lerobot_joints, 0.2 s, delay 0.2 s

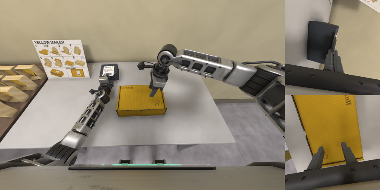R joints 69 29 -80 97 -103 81 -25, 432 -49 133, -1 20 -98, 100 3 0, 46. L joints 11 12 -18 79 -61 -21 -12, 609 235 80, 98 11 -14, 14 2 99, 0. Torso joints 456. Base. Head 0 54. Camera 113 0 539, 58 0 -81, 0 -100 0
{"right_j1.pos": 68.9, "right_j2.pos": 28.8, "right_j3.pos": -80.1, "right_j4.pos": 97.5, "right_j5.pos": -103.1, "right_j6.pos": 81.1, "right_j7.pos": -25.2, "right_grip.pos": 42, "left_j1.pos": 11.2, "left_j2.pos": 12.1, "left_j3.pos": -17.6, "left_j4.pos": 79.1, "left_j5.pos": -61.2, "left_j6.pos": -21.4, "left_j7.pos": -11.8, "left_grip.pos": 0, "t1.pos": 455.7, "forward.pos": 0.0, "left.pos": 0.0, "turn_left.pos": 0.0, "pan.pos": -0.1, "tilt.pos": 54.3}

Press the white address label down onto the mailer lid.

{"right_j1.pos": 61.7, "right_j2.pos": 38.6, "right_j3.pos": -72.6, "right_j4.pos": 96.5, "right_j5.pos": -93.5, "right_j6.pos": 69.2, "right_j7.pos": -41.1, "right_grip.pos": 25, "left_j1.pos": 16.8, "left_j2.pos": 21.0, "left_j3.pos": -26.6, "left_j4.pos": 87.5, "left_j5.pos": -29.9, "left_j6.pos": -36.3, "left_j7.pos": -30.8, "left_grip.pos": 0, "t1.pos": 455.7, "forward.pos": 0.1, "left.pos": 0.0, "turn_left.pos": 0.0, "pan.pos": -0.1, "tilt.pos": 54.3}
